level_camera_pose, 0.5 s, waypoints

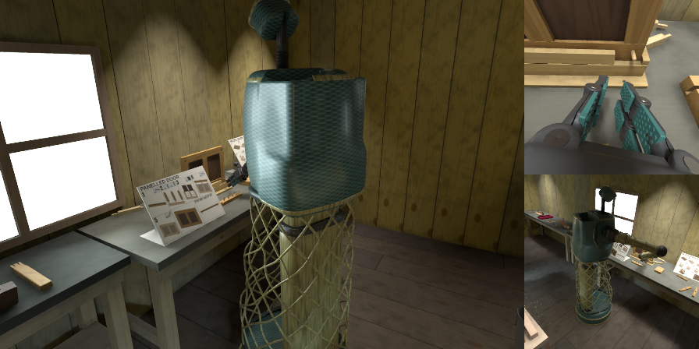R -225 660 1997, -63 62 46, 69 19 70, 22. Base. Camera 738, -1 29 96, 100 4 0
R444665749437562546569519570022 B500500500

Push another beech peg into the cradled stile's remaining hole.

R445661736461590519588530537022
